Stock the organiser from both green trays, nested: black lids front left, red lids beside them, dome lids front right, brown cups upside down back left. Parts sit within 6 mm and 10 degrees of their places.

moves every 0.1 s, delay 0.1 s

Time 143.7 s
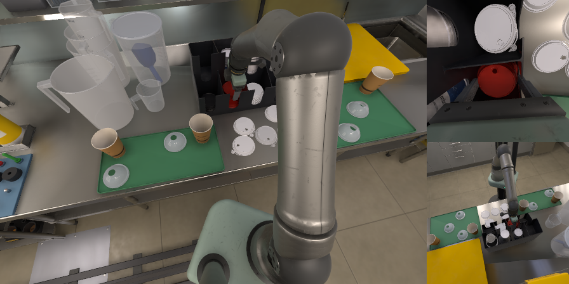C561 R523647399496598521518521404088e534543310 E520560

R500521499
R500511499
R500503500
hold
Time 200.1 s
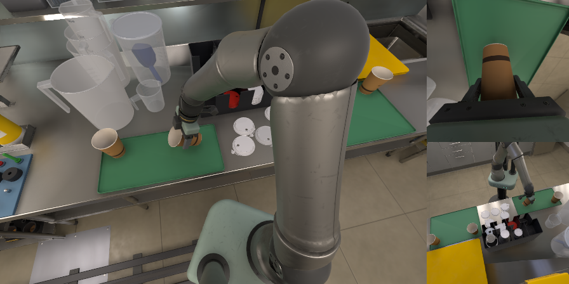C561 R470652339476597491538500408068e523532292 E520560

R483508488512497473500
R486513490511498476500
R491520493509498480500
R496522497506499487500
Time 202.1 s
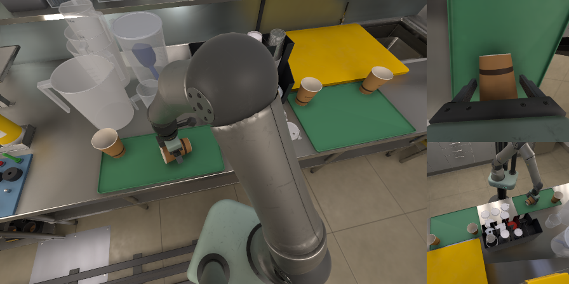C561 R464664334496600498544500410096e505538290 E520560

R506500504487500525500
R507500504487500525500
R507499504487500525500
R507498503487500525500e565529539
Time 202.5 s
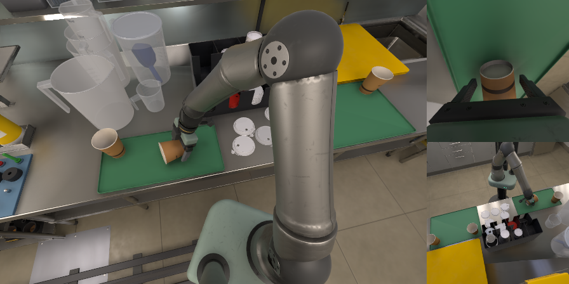C561 R466663335460590481544500410096e529540306 E520560

R507498503487500525500e566537537
R507498504488500525500
R507499504488500525500
R508499505488500524500
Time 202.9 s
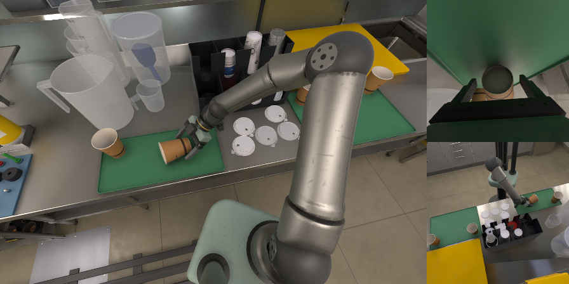C561 R469663337432565467544500410096e556554320 E520560

R508498505489500521500
R506499503492501516500
R503500501496500509500
R501500500498500503500
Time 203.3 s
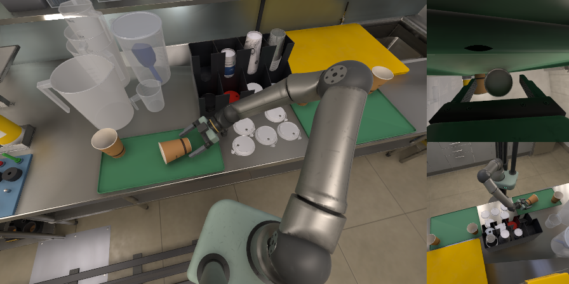C561 R472662338417538460543500410096e573573328 E520560

hold
R500500500500500500500
R500500500500500500460
R500500500500500500460
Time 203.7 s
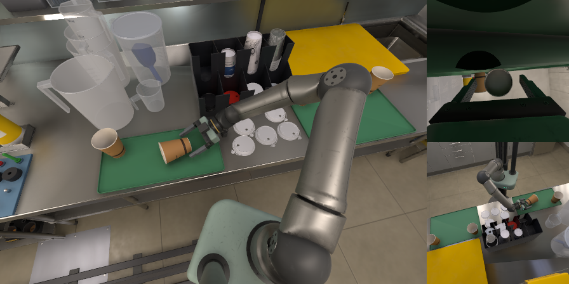C561 R473662338416537460543500410091e575575328 E520560

R500500500500500500477
hold
R500499500
R500487500501498498500
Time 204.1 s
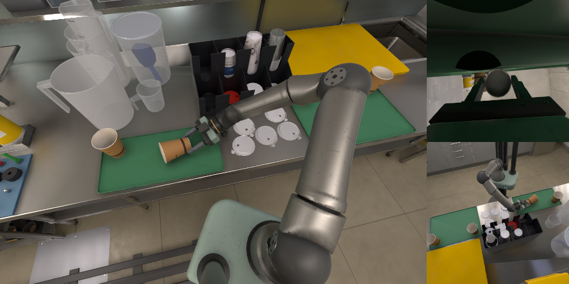C561 R473662338416537460543500410058e575575328 E520560

R501473501503496496500
R503466505508491491500
R506464512513487487495
R506464516516484484500
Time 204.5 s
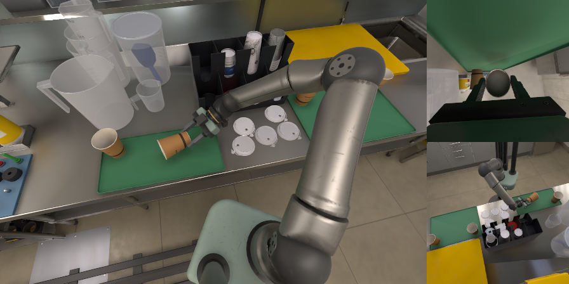C561 R474650340425549455552503415055e569563323 E520560

R508465517517483483500
R507465519518482483500
R508465520519482484496
R508464521519483484508
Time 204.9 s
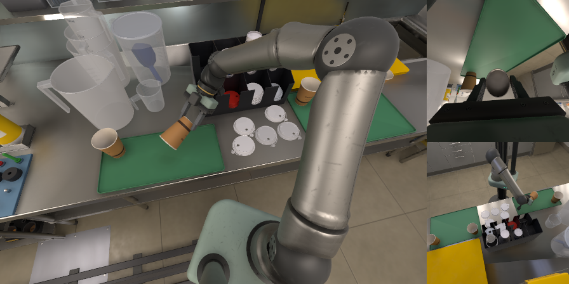C561 R477635348452576456574507433053e554545313 E520560

R508463522520483485500
R508462523521483487500
R508461524522483488500
R507460525522483490500
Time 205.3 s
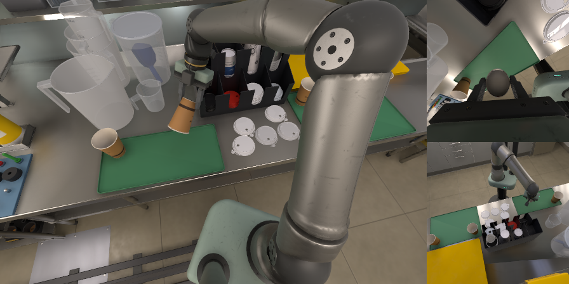C561 R481618358480594474589507456053e543537303 E520560

R506459525523483491500
R506458526524483493500
R504457526524483495500
R505457530524483495500e503490482
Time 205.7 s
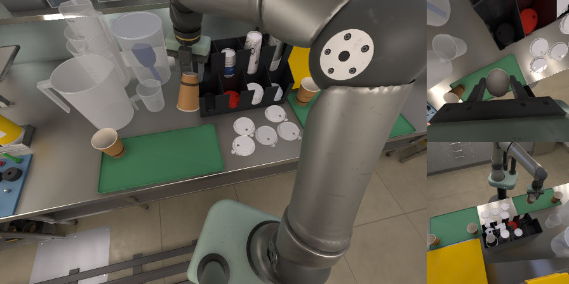C561 R484600369495600506598506483053e539530294 E520560

R505459535524483496500
R506466543521485497500
R506476549516488498500
R507488554511492499500
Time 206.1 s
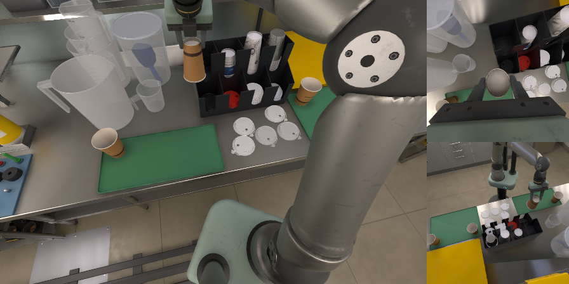C561 R486583386496593536600501508053e540528289 E520560

R508497556508495501500
R508501556506496501500
R507502554505497501500
R506502546504498501500
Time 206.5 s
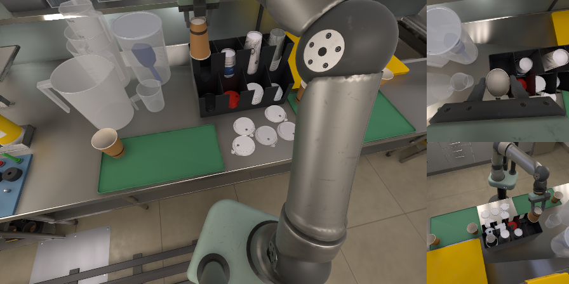C561 R490581410492589546599500517053e540536302 E520560

R505502536503498501500
R502501521
R501501507501500500500
hold
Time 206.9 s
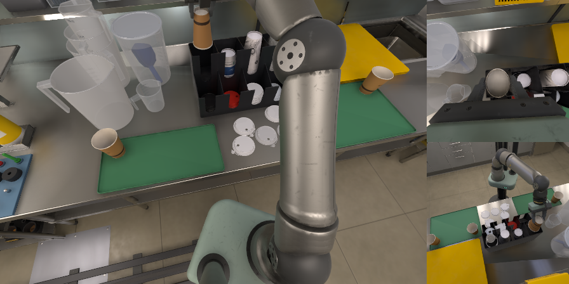C561 R492582423490587548598500519053e537546314 E520560

hold
R499510500
R499519500
R499528500
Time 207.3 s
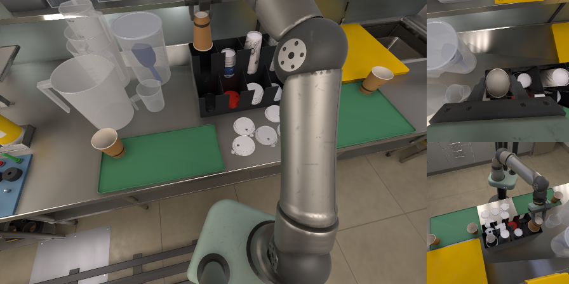C561 R492585423491587549598500519053e537546314 E520560

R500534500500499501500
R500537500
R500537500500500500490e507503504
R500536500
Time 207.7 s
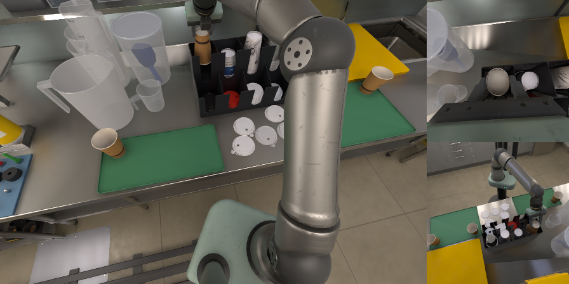C561 R492600423490587549598501519053e540546314 E520560

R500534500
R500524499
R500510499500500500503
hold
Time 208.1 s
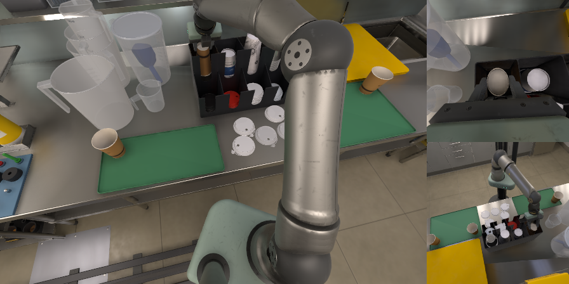C561 R492612423490587549598501519051e541547315 E520560

R500500500
R500500500500500500514
R500500500
hold
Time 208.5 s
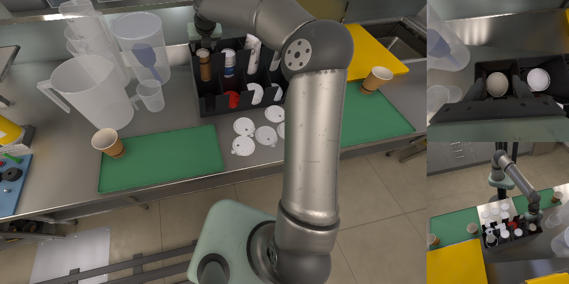C561 R492612423490587549598501519067e541547315 E520560

R500492497
R501479492
R505477478499502500500
R509485462497504499500
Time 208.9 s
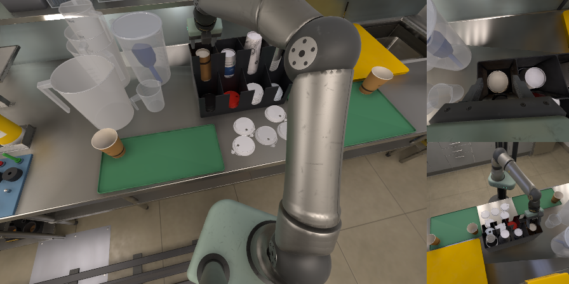C561 R492606420490587549598501519067e541545313 E520560

R516493452496506500500
R522497451494508501500
R533503459490513502500
R543508471486517504500
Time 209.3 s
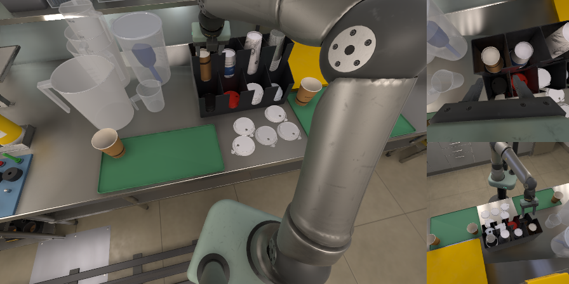C561 R500604400494590544600502508067e545533298 E520560

R550512483484520505500
R552513492484522506500
R552514496484522506500
R553514496484522507500e522512515
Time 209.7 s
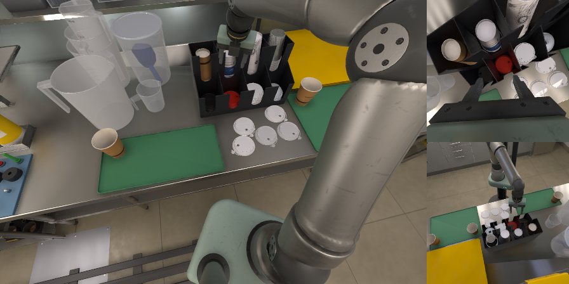C561 R521608393497597524597509476067e551531295 E520560

R551514496484522507500e524514516
R551513496484521506500
R550513497484521506500
R551513497484522507500
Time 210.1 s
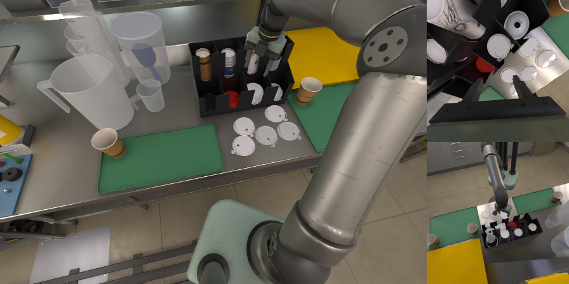C561 R544614390491600501582508443067e560536301 E520560

R550513497486522508500
R549512498488521510500
R548512499491521512500
R548513500493521514500
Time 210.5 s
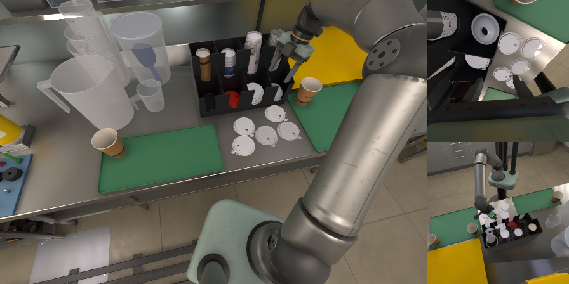C561 R566620389474596487558505419067e572545307 E520560

R547511500495521515500
R548511502497521516500
R548511502498522517500
R548511502497522517500
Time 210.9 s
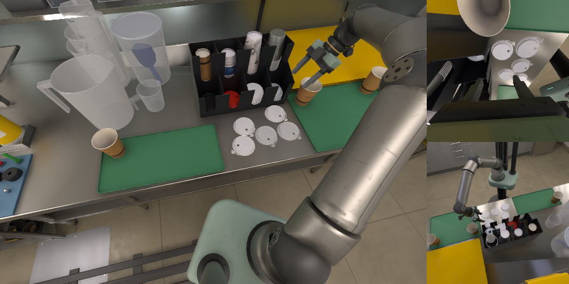C561 R587625389449586494527509404067e587555309 E520560

R548510503497522517500e539533495
R548510503498521517500
R548511503498522516500
R545513505498522517500
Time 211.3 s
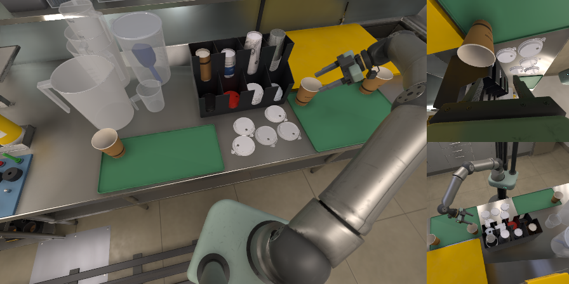C561 R608629390429570511492508401067e604569307 E520560

R537519507500522517500
R525525510502523517500
R511526510503521515500
R502526510503517511500
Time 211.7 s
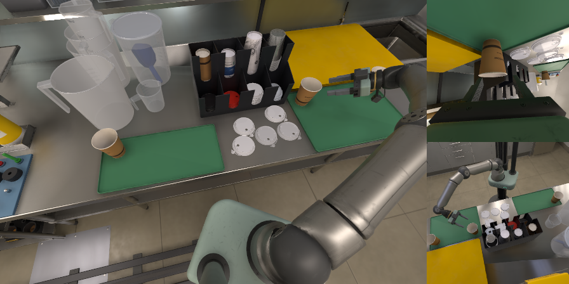C561 R623638393422550537458501409067e616583302 E520560

R497519507502511507500
R497508503501505503500
hold
hold
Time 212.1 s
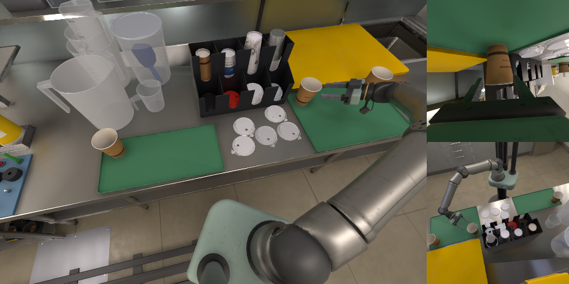C561 R622644396424542549446499416067e620585298 E520560

R500500500500500499540
R500500500500500499540
R500500500500500500529
hold
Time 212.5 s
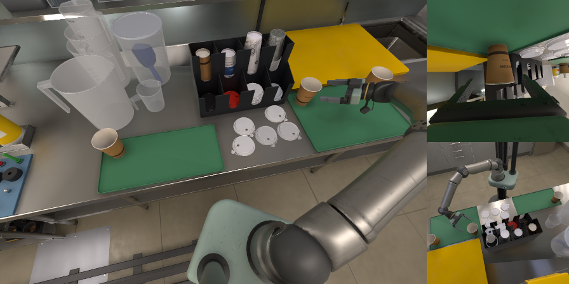C561 R622644396424543549445500416107e619585298 E520560

hold
R492504503
R481509508
R474513513
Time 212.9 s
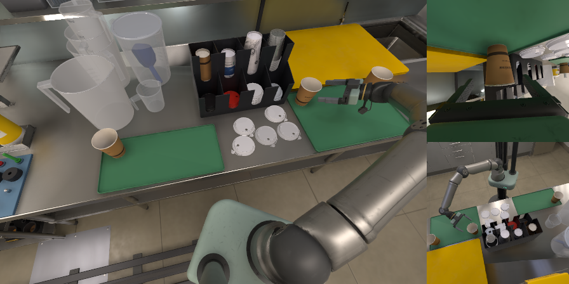C561 R620646397424542549445500416110e619585298 E520560

R471515516
R474515516
R479512513
R487507508
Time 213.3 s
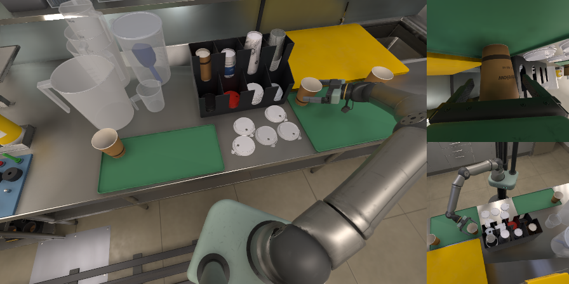C561 R608652403424542549445500416110e617586302 E520560

hold
hold
R500500499500500500460
R500500500500500500460
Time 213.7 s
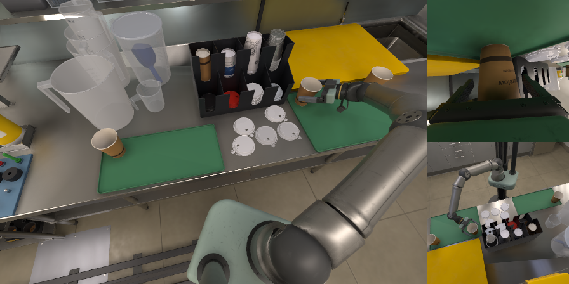C561 R606653405424542549445500416110e616586304 E520560

R500500500500500500465
hold
hold
R501495498498499496500
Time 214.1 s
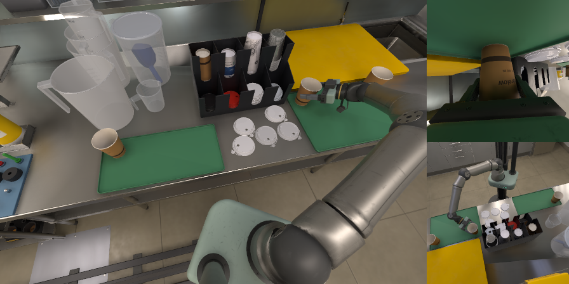C561 R606653405424542549445500416073e616586304 E520560

R502486494494499490500
R503486487490499484500
R506495480487498478500
R509503477485498475496
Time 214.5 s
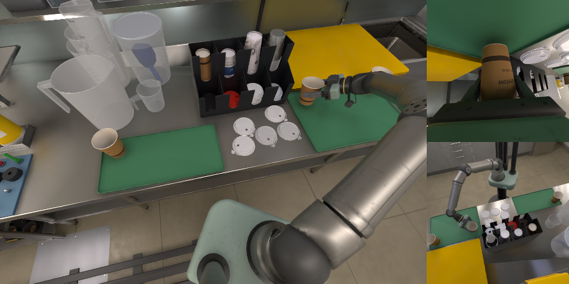C561 R607649400433561542447500415070e611576303 E520560

R509504476485498474500
R509505475485498473500e467467503
R510506474485498473500
R511506475485498474500
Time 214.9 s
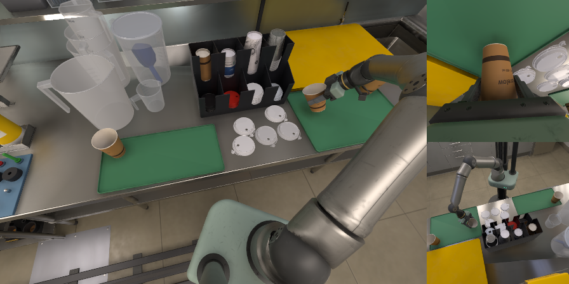C561 R611651390461589524450501414068e598559304 E520560

R511506475485497473500
R510506475485498473500
R510506475485498473500
R510511478487498475500
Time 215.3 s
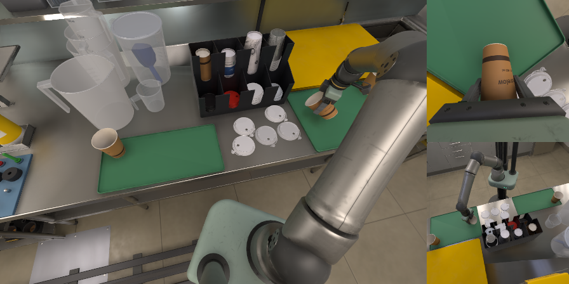C561 R616653378499600501452501412068e581550308 E520560

R508518483489498479500
R505521490492499486500
R502521496496499493500
R501514499
